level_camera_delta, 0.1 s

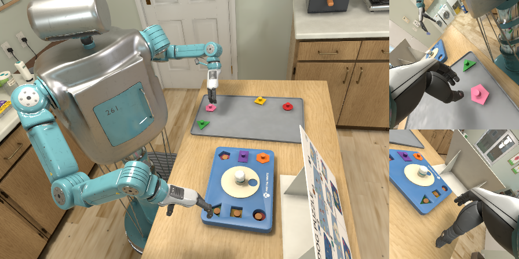R -118 721 416, 0 100 0, 100 0 -5, 96, tips 15 -12 123, 21 106 124, 4 106 125. L -20 797 1049, 1 100 -1, 9 1 100, 25, tips 15 -27 124, 24 -67 125, 6 -67 125. Base. Camera 883, -10 68 72, 99 14 0

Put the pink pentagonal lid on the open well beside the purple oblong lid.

R500500500t500500500 L481518521501505502501t500500500i500499500m500500500 B500500500
